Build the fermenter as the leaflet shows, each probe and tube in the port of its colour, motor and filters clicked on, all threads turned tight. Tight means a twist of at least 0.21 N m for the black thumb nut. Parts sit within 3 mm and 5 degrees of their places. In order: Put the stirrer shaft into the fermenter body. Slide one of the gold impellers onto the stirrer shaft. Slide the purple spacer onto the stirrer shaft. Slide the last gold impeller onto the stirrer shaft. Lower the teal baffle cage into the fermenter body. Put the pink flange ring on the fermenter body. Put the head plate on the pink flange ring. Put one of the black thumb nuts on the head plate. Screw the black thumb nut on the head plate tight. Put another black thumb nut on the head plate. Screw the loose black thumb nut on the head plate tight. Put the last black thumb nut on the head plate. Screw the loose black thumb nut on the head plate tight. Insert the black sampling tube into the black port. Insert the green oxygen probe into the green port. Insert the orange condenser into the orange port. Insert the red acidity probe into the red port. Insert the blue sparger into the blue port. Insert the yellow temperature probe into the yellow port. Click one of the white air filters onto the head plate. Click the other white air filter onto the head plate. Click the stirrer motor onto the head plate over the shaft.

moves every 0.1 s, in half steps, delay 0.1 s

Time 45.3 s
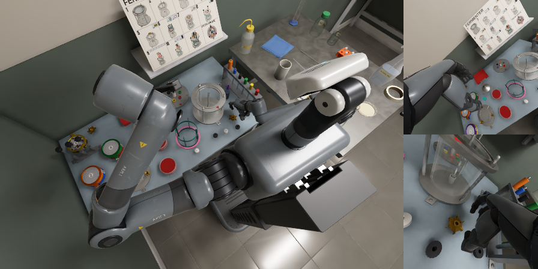C567 R553748396500600500446500584029t517515608i527578609m506544575r487540566e651670372 L461607321500600501551501414059t517491624i527416625m506415625r484414621e443626247

R496496470498464501500
R492502484498464501500
R492508498500462500500
R494514513500462500500
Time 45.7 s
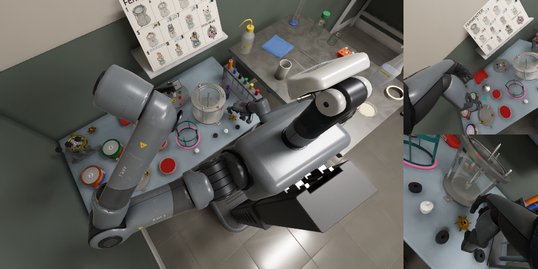C567 R551748390499600500422499563029t517515608i527578609m506544575r487540566e653665374 L461606321500600501551501414059t517491624i527416625m506415625r484414621e443626247

R494516525500464500500
R493516527500464500500
R494516525500468500500
R495508515498482501500
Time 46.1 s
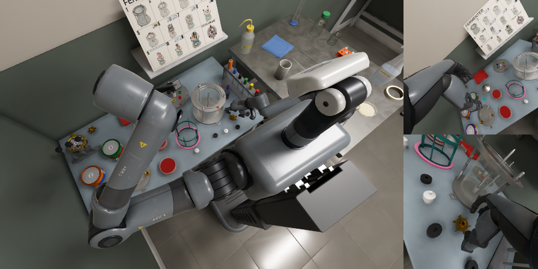C567 R550752395500600500408500539029t517515608i527578609m506544575r487540566e651660380 L461606321500600501551501414059t517491624i527416625m506415625r484414621e443626247

R498502504498494501500
R500500500
hold
hold
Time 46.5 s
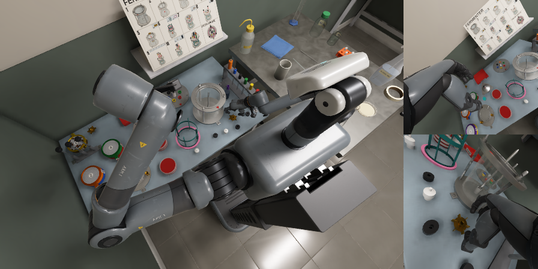C567 R549753396499600499406499534029t517515608i527578609m506544575r487540566e649658383 L461607321500600501551501414059t517491624i527416625m506415625r484414621e443626247

hold
R497516490500498500500
R493534481500496500500
R495542487500496500500
R498542497
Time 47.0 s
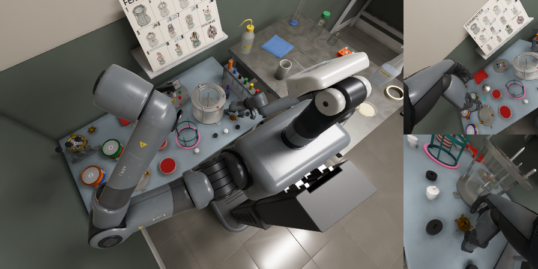C567 R549756394499600499405499532029t517515608i527578609m506544575r487540566e648661382 L461607321500600501551501414059t517491624i527416625m506415625r484414621e443626247

R500526500
R500508500
hold
hold
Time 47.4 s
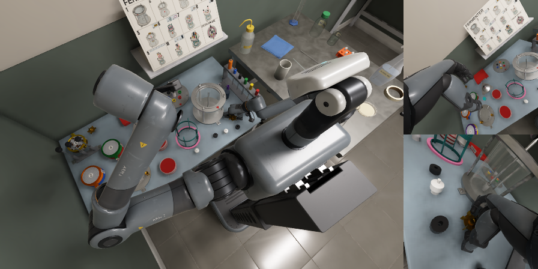C567 R548762394499600499405499531029t517515608i527578609m506544575r487540566e646665380 L461606321500600501551501414059t517491624i527416625m506415625r484414621e443626247

R500498500
R500492500t500503500i500497500
Rt500505500i499495500
R500496500
Rt500504500i500495500
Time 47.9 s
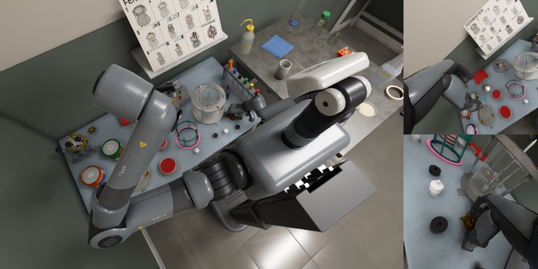C567 R548761394499600499405500531026t517517608i527576609m506544575r487540566e647665381 L461607321500600501551501414059t517491624i527416625m506415625r484414621e443626247

Rt500503500i500495500
Ri500495500
Rt500502500i500495500
Rt500500499i500498499
Rt500502499i500497499m500500499r500500499
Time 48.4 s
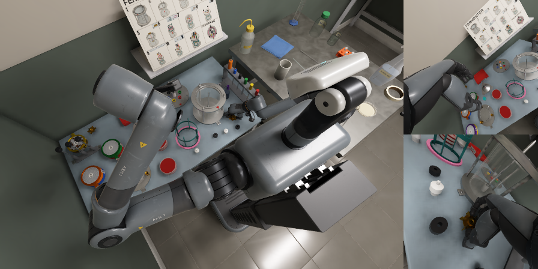C567 R548760394499600499405499531019t517521608i526569609m506544575r487540566e647665381 L461606321500600501551501414059t517491624i527416625m506415625r484414621e443626247

Rt501504499i500496499m500500498r500500498
Ri500496499m500500497r500500497
hold
Rt500503499m500500498
R503498501
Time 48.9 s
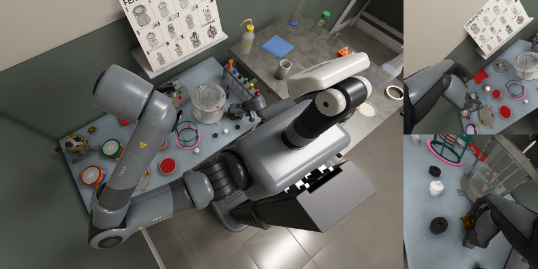C567 R548760394499600499405499531018t517522608i526568609m506544572r487540564e647665381 L461606321500600501551501414059t517491624i527416625m506415625r484414621e443626247

R507478503r500501499
R511452507
R521428515e522430522
R531414521
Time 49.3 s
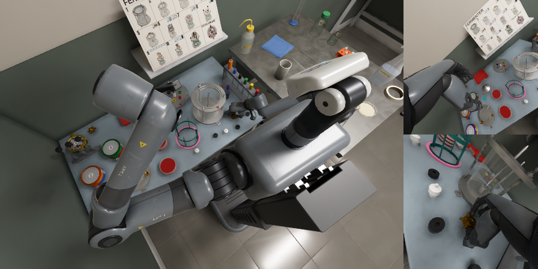C567 R549757394499600499405499531017t517523608i526569609m506544571r487541563e649660382 L461607321500600501551501414059t517491624i527416625m506415625r484414621e443626247

R533404527
R526404529
R514402531
R498400532
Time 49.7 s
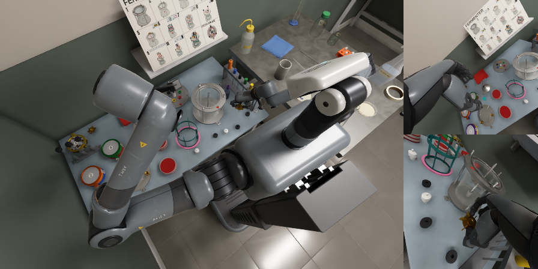C567 R555738400499600500405499532017t517523608i526569609m506544571r487541563e655640384 L461606321500600501551501414059t517491624i527416625m506415625r484414621e443626247

R474408530
R449416528
R429428521
R415438518501502497500
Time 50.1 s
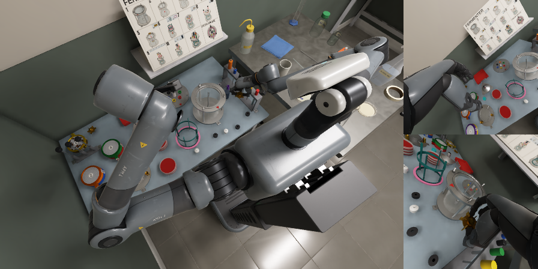C567 R553717407499600499405499532017t517523608i526569609m506544571r487541563e653626387 L461606321500600501551501414059t517491624i527416625m506415625r484414621e443626247

R408446513
R406454510
R400462508e422514544
R399472507e419516539
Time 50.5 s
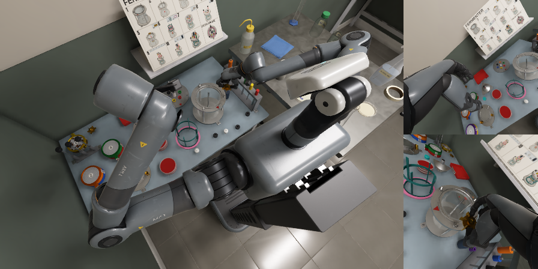C567 R531703411500600500405501532017t517523608i526569609m506544571r487541563e640628397 L461606321500600501551501414059t517491624i527416625m506415625r484414621e443626247

R404490506501500502500e415526532
R413510506e421528524
R441526503
R470532501
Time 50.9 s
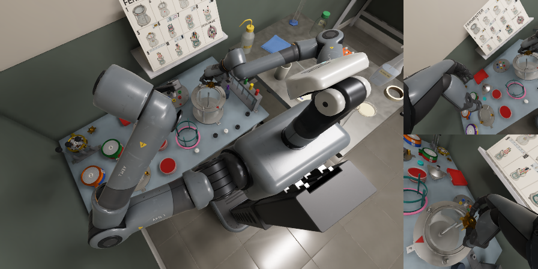C567 R510701412500600500405501532017t517523608i526569609m506544571r487541563e622633404 L461606321500600501551501414059t517491624i527416625m506415625r484414621e443626247

R494524501
hold
R502500499
hold
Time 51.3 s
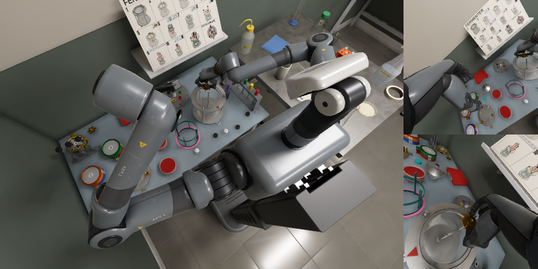C567 R506705412500600500405500532017t517523608i526569609m506544571r487541563e618637405 L461606321500600501551501414059t517491624i527416625m506415625r484414621e443626247

hold
hold
hold
hold
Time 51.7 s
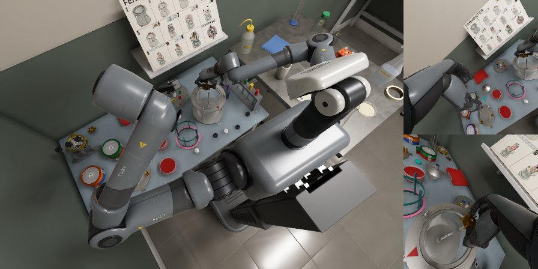C567 R506705412500600500405500532017t517523608i526569609m506544571r487541563e618637405 L461607321500600501551501414059t517491624i527416625m506415625r484414621e443626247

R507506491494500501500
R513514483489500502500
R517516481488500500500
R514516485491500501500
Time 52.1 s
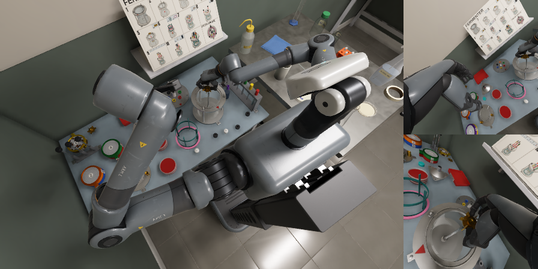C567 R508707409499600495405501532017t517523608i526569609m506544571r487541563e619637404 L461607321500600501551501414059t517491624i527416625m506415625r484414621e443626247

R507516491496500500500
R502516499
R498514501
R500514500
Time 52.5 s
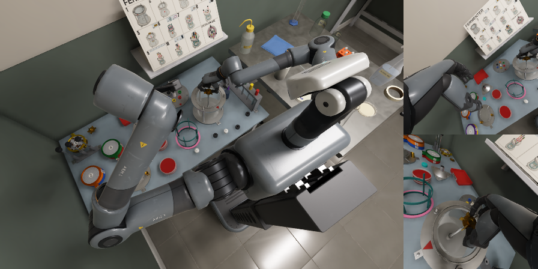C567 R509711408499600492405502532017t517523608i526569609m506544571r487541563e620639404 L461606321500600501551501414059t517491624i527416625m506415625r484414621e443626247

R502510499
hold
hold
R501504502
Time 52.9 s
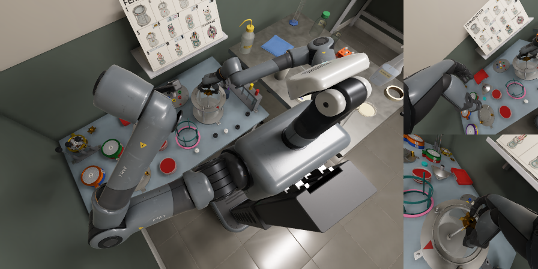C567 R509712408499600492405502532017t517523607i526569609m506544571r487541563e620640404 L461606321500600501551501414059t517491624i527416625m506415625r484414621e443626247

hold
hold
hold
R502522499496500500500
R500538500491500501500
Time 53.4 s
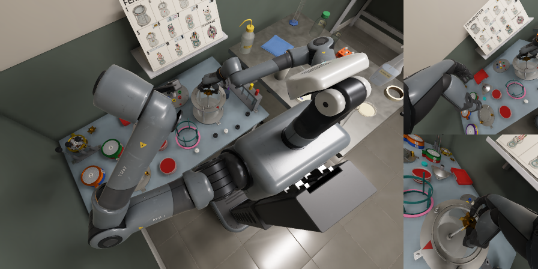C567 R509712408499600492405502532017t517523607i526569609m506544571r487541563e620640404 L461607321500600501551501414059t517491624i527416625m506415625r484414621e443626247

R501548502488502500500
R502550503487502501500
R504552502485500502500
R503550501484500500500e488510500
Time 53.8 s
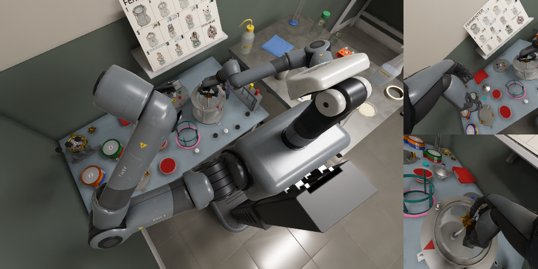C567 R509720408498599484406503533017t517523607i526569609m506544571r487541563e619643403 L461606321500600501551501414059t517491624i527416625m506415625r484414621e443626247

R503546501487500501500e482510501
R500542500489500502500
R502540499
R504536500
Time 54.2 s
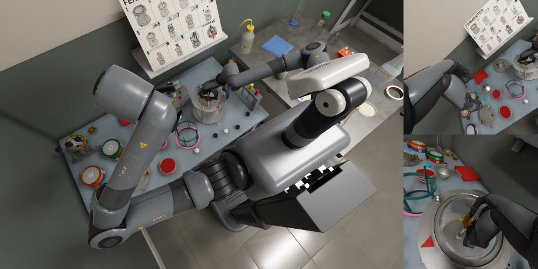C567 R509727408497597475405505532017t517523607i526569609m506544571r487541563e616646403 L461606321500600501551501414059t517491624i527416625m506415625r484414621e443626247

R503534498499500498500
R502532499
R503526501
hold
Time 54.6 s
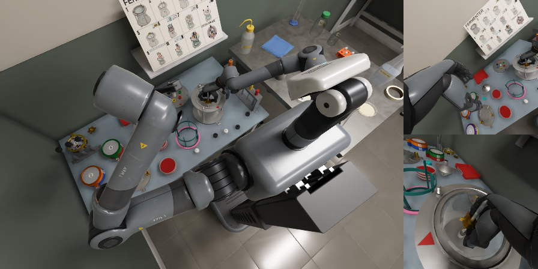C567 R509733407496597474405505532017t516523607i526569609m506544571r487541562e615649402 L461606320500600501551501414059t517491624i527416625m506415625r484414621e443626247

hold
Rt502502500i500494498
hold
R502508503
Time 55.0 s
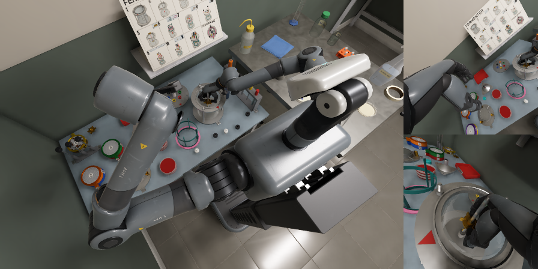C567 R509734407496597476405504532017t516523607i526569609m506544571r487541562e615650402 L461606320500600501551501414059t517491624i527416625m506415625r484414621e443626247

R502504503t501501500i499496499
R502502503i500499500
Rt500499500i500501500
Rt500498500i500501500
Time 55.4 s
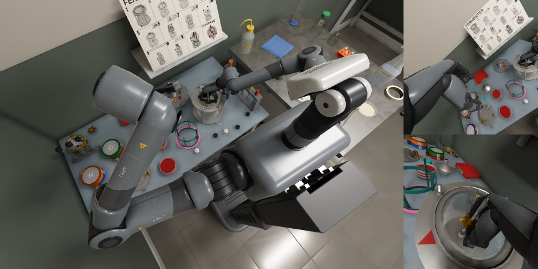C567 R509734407496597475405505532017t517523608i526569609m506544571r487541562e615649402 L461606320500600501551501414059t517491624i527416625m506415625r484414621e443626247

Rt500497500i500502500
Rt500497500i500503500
Rt500495500i501506500m500500501r500500501
Rm500500502r500500502
